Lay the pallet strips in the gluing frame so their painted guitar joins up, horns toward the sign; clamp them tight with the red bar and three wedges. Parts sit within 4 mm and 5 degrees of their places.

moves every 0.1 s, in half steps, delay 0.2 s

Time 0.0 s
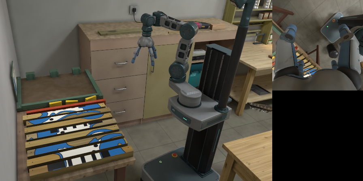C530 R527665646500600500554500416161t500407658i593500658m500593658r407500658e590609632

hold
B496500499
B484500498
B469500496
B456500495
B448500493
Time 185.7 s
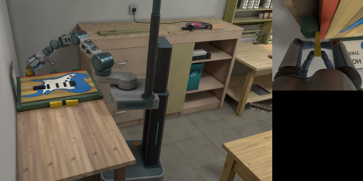C530 R313713689429562466484439422028t500478656i522500656m500525657r475500657e412647681

R500530500500498497500i476501487m499475487r524501488
R499536498i476501487m499475487r524501488
R497538497500500494500i476501487m499475487r524501488
R499532498i476501487m499475487r524501488
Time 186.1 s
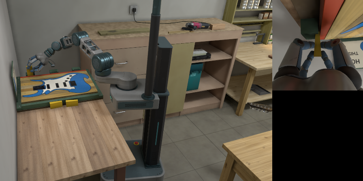C530 R314715689428560465486438423028t500478656i522500656m500524657r475500656e412648682

R499526498502500496500i476501487m499475487r524501488
Ri476501487m499475487r524501488
Ri476501487m499475487r524501488
Ri476501487m499475487r524501488
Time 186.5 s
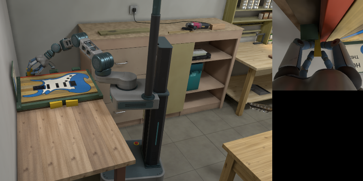C530 R314719689429561465485439422028t500478656i522500656m500524657r475500656e412650682

Ri476501487m499475487r524501488
Ri476501487m499475487r524501488
R500510500t500520490i467501479m499466479r534501480
R500506500t500521489i465501476m499464476r536501478
Rt500511495i481501490m499480490r519501491
Rt500499500i501500500m500501500r499500500
Rt500498500i502500500m500503500r497500500
Rt500496500i504500500m500504500r496500500
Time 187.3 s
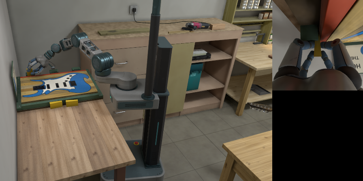C530 R313720689429561466485439422028t500478656i522500656m500524657r475500657e412650682

Rt500495500i503500500m500503500r496500500
hold
Rt500495501m500501500r499500500
R501504502t500495502r501500500
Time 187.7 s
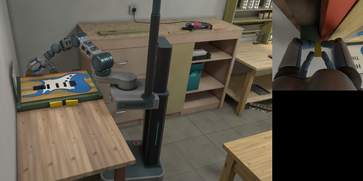C530 R313720689429562466485439422034t500476655i527500657m500529657r471500657e411650682

R501494502502500493500t500492503i503500500m500501500r500500501
R498474501507500481500t500490503i504500500r499500500
R494454500512500471500t500490503m500501500
R490436498515500466500t500497501r499500500
R492444499515500468500t500502499m500501500
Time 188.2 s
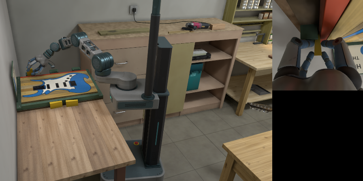C530 R314718689433566467482442421042t500469657i529500657m500530657r470500657e411648681

R496468501510500481500t500503499
R497488500509502487500t500506499i496500500m500496500r504500500
R496496498518502484500t500505500
R493498495525500483500t500504500i496500500m500496500r504500500
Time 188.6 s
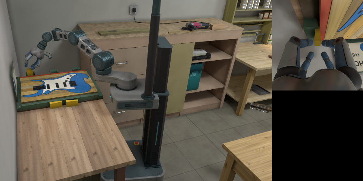C530 R313708689448581474471454416045t500467657i531500657m500531657r469500657e408645679

R493500495527500482500t500504500i496500500m500496500r504500500
R496500498527502482500t500504500i496500500m500496500r504500500
R496500498527502482500t500504500i496500500m500496500r504500500
R495502494527502482500t500504500i496500500m500496500r504500500
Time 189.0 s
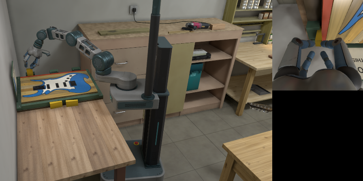C530 R312708689458590487466471411035t500473657i526500657m500527657r474500657e404645673

R493504495525502483500t500504500i496500500m500496500r504500500
R497510497519500489500t500504500i496500500m500496500r504500500
R500518497510500494500t500504500i496500500m500496500r504500500e489520469
R502524499t500505500i496500500m500496500r504500500e496512483
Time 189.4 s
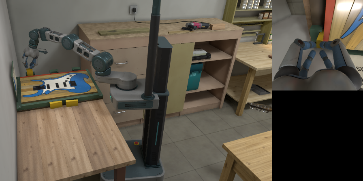C530 R311708689469595503462491408024t500478657i521500657m500522657r478500657e399649663

R500528500t500505500i497500501m500496500r504500500e499508490
R497528500t500505500i500500502m500496500r504500500e499510493
Rt500499500i501500503m500496500r504500500
Rt500500499i501500503m500495500r504500500
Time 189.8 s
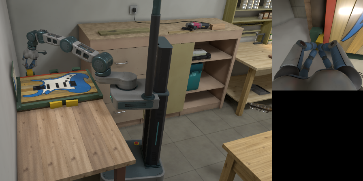C530 R312711688471596508462496408015t500484657i511500654m500517657r483500657e398651659

R500514503i500500503m500495500r505500500
Ri500500502m500494499r505500500
R501512504i499500502m500494499r505500500
R500494506i498500501m500493499r505500500
